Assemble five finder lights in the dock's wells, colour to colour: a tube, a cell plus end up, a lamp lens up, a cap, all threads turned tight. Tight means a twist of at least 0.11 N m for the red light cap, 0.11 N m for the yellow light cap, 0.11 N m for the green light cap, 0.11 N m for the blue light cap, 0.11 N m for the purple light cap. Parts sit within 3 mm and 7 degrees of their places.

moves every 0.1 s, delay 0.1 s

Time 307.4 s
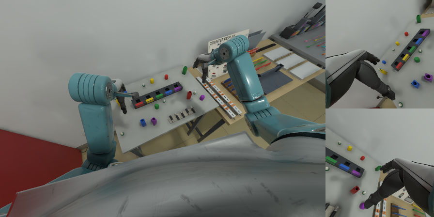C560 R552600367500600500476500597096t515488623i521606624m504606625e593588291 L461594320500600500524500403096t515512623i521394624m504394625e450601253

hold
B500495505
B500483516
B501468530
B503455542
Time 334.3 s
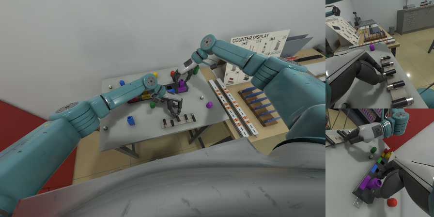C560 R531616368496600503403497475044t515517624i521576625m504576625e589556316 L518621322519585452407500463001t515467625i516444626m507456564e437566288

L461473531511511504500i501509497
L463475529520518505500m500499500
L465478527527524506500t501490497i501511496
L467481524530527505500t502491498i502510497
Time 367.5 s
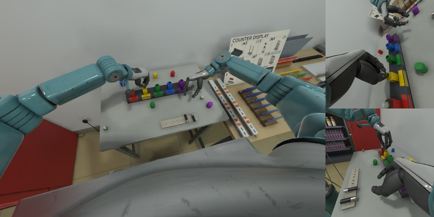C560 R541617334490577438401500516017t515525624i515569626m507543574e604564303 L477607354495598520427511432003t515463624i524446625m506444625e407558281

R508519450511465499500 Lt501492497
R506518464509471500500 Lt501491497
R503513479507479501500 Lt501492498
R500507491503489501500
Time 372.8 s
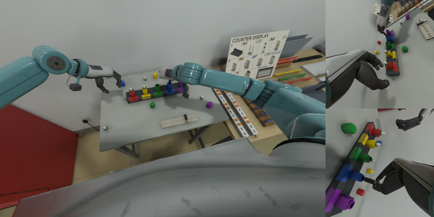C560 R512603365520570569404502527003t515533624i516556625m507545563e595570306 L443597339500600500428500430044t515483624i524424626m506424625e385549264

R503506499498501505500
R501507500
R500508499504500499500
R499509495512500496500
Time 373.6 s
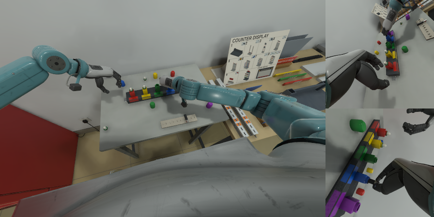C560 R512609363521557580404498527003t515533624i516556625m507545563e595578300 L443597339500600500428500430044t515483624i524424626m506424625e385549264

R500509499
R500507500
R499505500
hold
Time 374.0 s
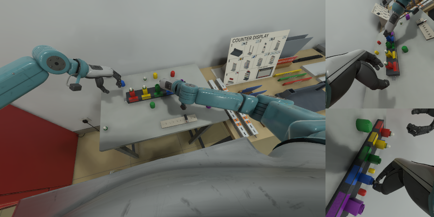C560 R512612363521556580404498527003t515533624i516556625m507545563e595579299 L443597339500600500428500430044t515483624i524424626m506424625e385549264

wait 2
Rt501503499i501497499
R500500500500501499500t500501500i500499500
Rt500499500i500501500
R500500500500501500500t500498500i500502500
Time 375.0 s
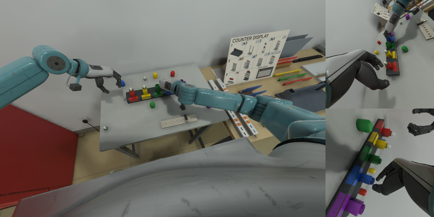C560 R513611361521557579404498526011t515528624i516562626m507545563e596578299 L443597339500600500428500430044t515483624i524424626m506424625e385549264

R516495469492489501500t500497500m500499505
R523501454490487501500m500498505
R526507446489487501500m500498504
R527511445489487501500
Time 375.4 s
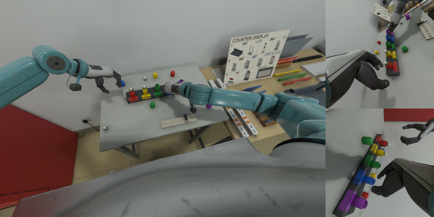C560 R519611347508566575401499512016t515525624i515569626m507543569e611569293 L443597339500600500428500430044t515483624i524424626m506424625e385549264

R526514446489487500500m500500502
R526515446489487499500m499501502
R526518447488487499500
R524519451488487499500
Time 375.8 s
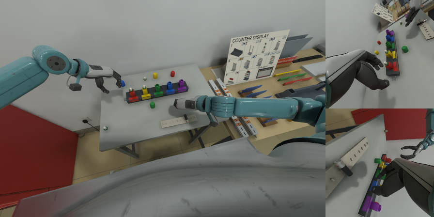C560 R529617324495577564400500493016t515525624i515570626m506542572e625557282 L443597339500600500428500430044t515483624i524424626m506424625e385549264

R519518462490489498500m500501501
R513516475492491498500m500501501
R507510488m500501501
R502504496498498499500
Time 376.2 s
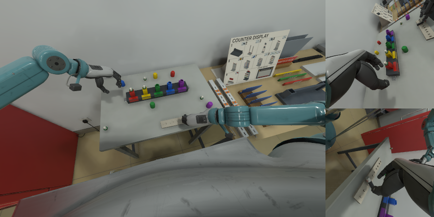C560 R536624310488584552402500478017t515525624i515570626m506543574e628551279 L443597339500600500428500430044t515483624i524424626m506424625e385549264

hold
hold
hold
R499506500t500504500i500494499
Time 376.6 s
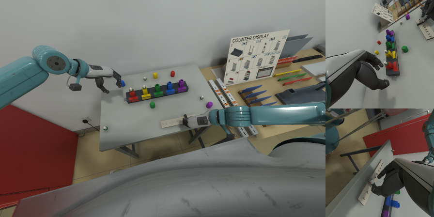C560 R536624309488585552403500478017t515525624i515570626m506543574e628551279 L443597339500600500428500430044t515483624i524424626m506424625e385549264

R498512500500500501500
R498513499t500504500i500494500
R499510499t500503500i500496500
R500506500t500503500i500496500
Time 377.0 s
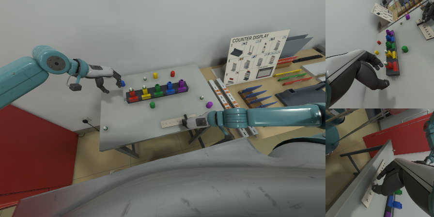C560 R536628309488585551403499478010t515529624i515564625m506543574e627554279 L443597339500600500428500430044t515483624i524424626m506424625e385549264

Rt500503500i501495500
Rt500504500
Rt500504500i500494500
Rt500504500i501494500
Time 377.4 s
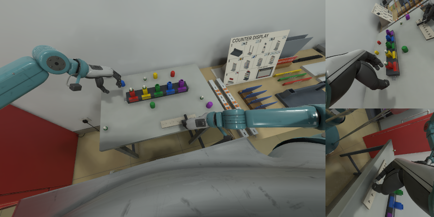C560 R535629309487585552403499477005t515532624i516561626m506544574e627554279 L443597339500600500428500430044t515483624i524424626m506424625e385549264

Rt500499500
R501502501500500499500t501505498i502493497m500500499
Rt501511496i502487494m500500497
Rt502517495i503483493
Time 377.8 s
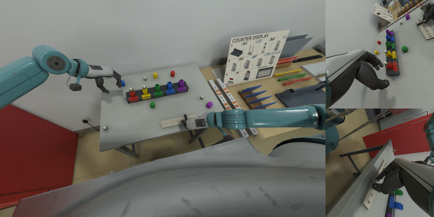C560 R535629309487585552403499477003t515533624i516558626m506544573e627554279 L443597339500600500428500430044t515483624i524424626m506424625e385549264

Ri503484494m500500497
Rt502515495m500500497
Rm500500497
Rm500500497
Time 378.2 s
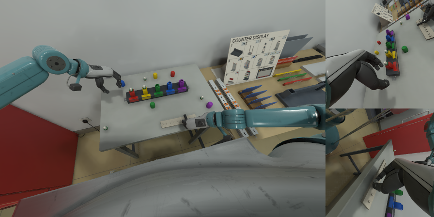C560 R535629309487585552403499477001t515535624i517557625m506544569e627554279 L443597339500600500428500430044t515483624i524424626m506424625e385549264

R501496501
R499485503m500500497
R491474511t502512496i501487495m500500497
R481468523t501507498i500492497m500500497
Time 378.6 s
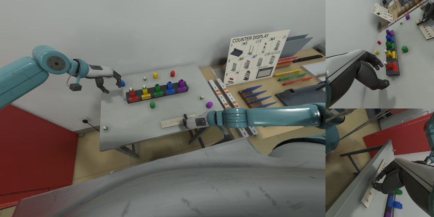C560 R535625310488585551403500477001t515535624i517557625m506544566e627552281 L443597339500600500428500430044t515483624i524424626m506424625e385549264

R472468533499501500500t501506499i500494498m500501498e483504529
R467472539496503499500t501506498m500501498e475508537 Le499496501
R465476543489509498500e466510543
R464478545480516497500t501508498i500493498e457508547
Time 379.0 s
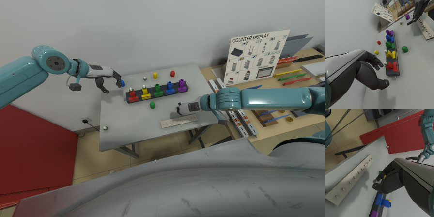C560 R523613324491587548402500481003t515533624i516557625m506545563e618555295 L443596339500600500428500430044t515483624i524424626m506424625e384548264

R464480545472522498500t501507498i500494498
R466483543468525500500
R470486540467525503500
R474489537467525506500
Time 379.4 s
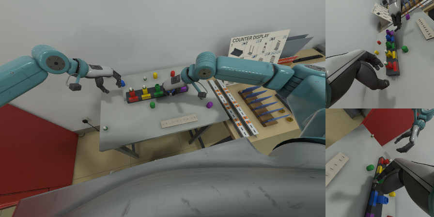C560 R508605343501600504401500517003t515534624i516558625m506545563e598556312 L443596339500600500428500430044t515483624i524424626m506424625e384548264

R477492534468526509500
R480495532469527512500
R484498529470526514500t501508498i501492498
R487501526472526517500t502510497i502490497
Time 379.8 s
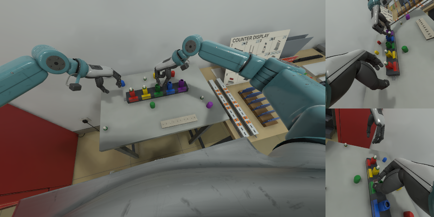C560 R499602353483592466412501548003t515534624i516558625m506545563e585559316 L443596339500600500428500430044t515483624i524424626m506424625e384548264

R490504520476523517500t502511497i502488496
R495506512483518514500t501510497i501490496
R498505506490511509500t501508498i501492497
R500502502496505504500t501506498i501494498
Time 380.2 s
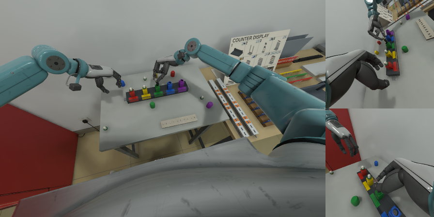C560 R494602360452572449429503570002t516534624i516557625m506545563e583566314 L443596339500600500428500430044t515483624i524424626m506424625e384548264

hold
hold
hold
R501502500502500501500
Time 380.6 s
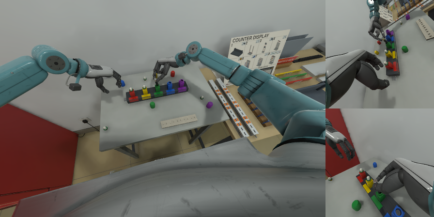C560 R494602360449569449431502572003t516533624i516557625m506545563e583566314 L443596339500600500428500430044t515483624i524424626m506424625e384548264

R502504500503500501500
R502507500
R501508501500500501500
R502508503494500506500
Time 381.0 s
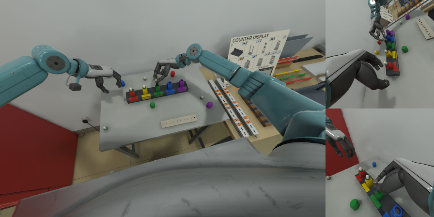C560 R495605360448570451431500572003t516533624i516557625m506545563e584568313 L443596339500600500428500430044t515483624i524424626m506424625e384548264

R504508504489500511500
R505510504489500511500
R503511503493500508500t500508498i501493498
R501511501t500509497i501491497
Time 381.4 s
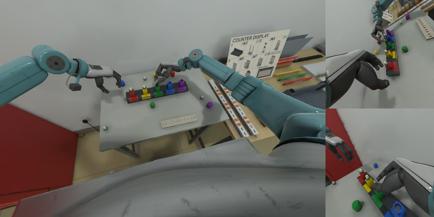C560 R496609362439554442431500572002t516534624i516557626m506545563e578572312 L443596339500600500428500430044t515483624i524424626m506424625e384548264

R501511500499500501500t500507498i501494498
R500508500
R500506501
Ri501493498
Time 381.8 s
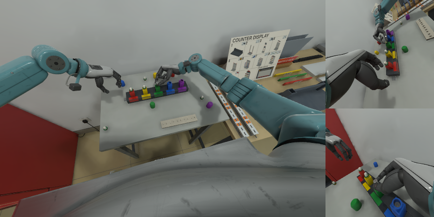C560 R496612362439554442431500572002t515534624i516558626m506545563e576574311 L443596339500600500428500430044t515483624i524424626m506424625e384548264

R500501500
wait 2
Rt500503499i500497499
R500500500500501500500t500501500i500500499
Rt500499500i500501500
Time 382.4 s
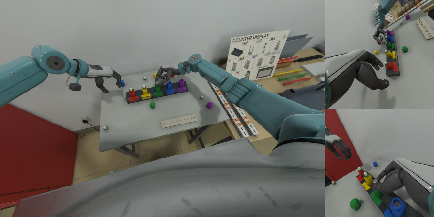C560 R496612362439554442431500572003t515534624i516558626m506545563e576574311 L443596339500600500428500430044t515483624i524424626m506424625e384548264

Rt500498500i500502500
R500499500t500498500i500502500
R500496500501500499500t500497500i499503500
R499489501505498494500t500492500i499510500m500500502e508488505
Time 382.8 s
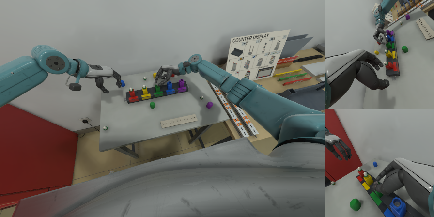C560 R496612362439554442432500573006t515531624i516560625m506545563e577574311 L443596339500600500428500430044t515483624i524424626m506424625e384548264

R498481504511496489500t500486500i499514500m500499507e510478511
R496474510521494480500t500484501i500516500m500499505e508467516
R493472514529492473500t500490500m500499507e502460519
R491473517533492470500m500500506
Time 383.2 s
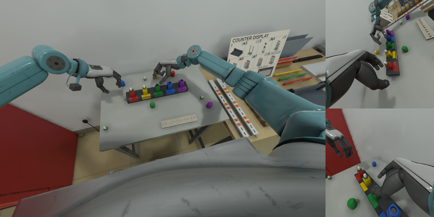C560 R495604365456577453427500568029t515517625i515576626m506544568e579562317 L443596339500600500428500430044t515483624i524424626m506424625e384548264

R492478516534492471500
R494484513531493476500
R495490508525494482500
R497495504514497490500
